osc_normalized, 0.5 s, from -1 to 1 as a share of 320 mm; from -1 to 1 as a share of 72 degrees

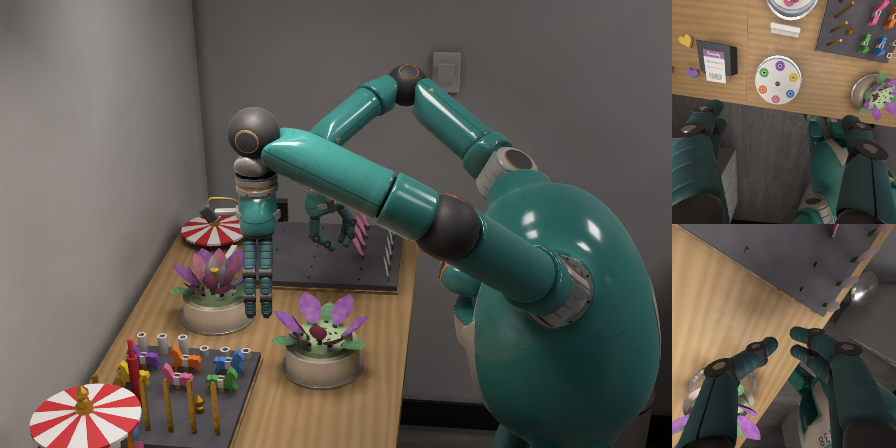R 396 -281 162, -24 -11 -96, -85 -46 26, 13, tips 0 -16 145, 12 14 147, -12 15 147. L 489 375 440, 0 1 -100, 0 -100 -1, 126, tips 0 75 145, 12 -74 147, -12 -74 147. Base. Camera 344 1600 1148, 2 -89 -45, -100 -2 -2

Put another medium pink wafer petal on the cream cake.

[-0.050, -0.430, -0.029, -0.015, 0.052, -0.346, 0.80, 0.000, 0.000, 0.000, 0.000, 0.000, 0.000, 0.000, 0.000, 0.000, 0.000, 0.000, 0.000, 0.000, 0.000, 0.000, -1.00, 0.000, 0.000, 0.000, 0.000, 0.000, 0.000, 0.000, 0.000, 0.000, 0.000, 0.000, 0.000]
